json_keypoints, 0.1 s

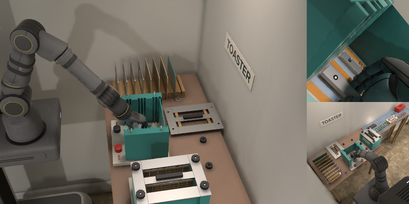R 471 -75 41, -7 1 -100, 100 -5 -7, 13, tips 13 26 105, 18 51 106, 4 52 105. Base. Camera 367 -1020 1009, 13 75 -65, 99 -17 0
{"arm": {"points": [479.0, -76.6, 160.3, 454.3, -74.5, 41.7, 487.3, -76.1, 39.4], "thumb": [13.4, 25.6, 104.6], "index": [18.3, 51.0, 105.5], "middle": [3.5, 51.8, 105.1]}, "base": [0.0, 0.0, 0.000]}

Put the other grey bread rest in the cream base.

{"arm": {"points": [478.7, -76.3, 154.0, 460.3, -74.4, 35.0, 480.8, -75.4, 33.6], "thumb": [15.6, 41.7, 99.6], "index": [17.1, 40.3, 101.8], "middle": [3.7, 46.6, 103.0]}, "base": [-0.1, 0.0, 0.000]}
